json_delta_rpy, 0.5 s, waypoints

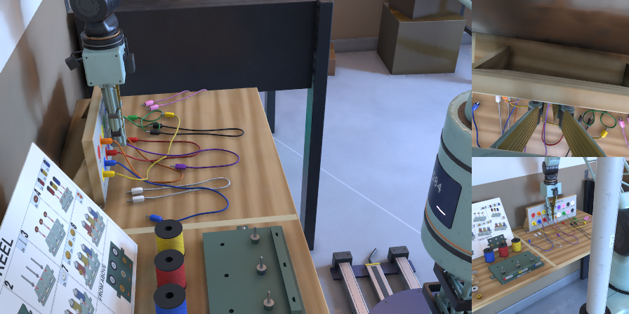R 847 -257 75, 0 0 -100, 3 -100 0, 11. Base. Camera 649 901 766, -6 -83 -56, -100 9 -2

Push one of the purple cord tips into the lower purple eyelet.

{"arm": {"position": {"x": 10.5, "y": 0.1, "z": 0.2}, "rotation": {"roll": 0.0, "pitch": 0.1, "yaw": 0.0}, "grip": 0.00}, "base": {"forward": 0.0, "left": 0.1, "turn_left": 0.0}}
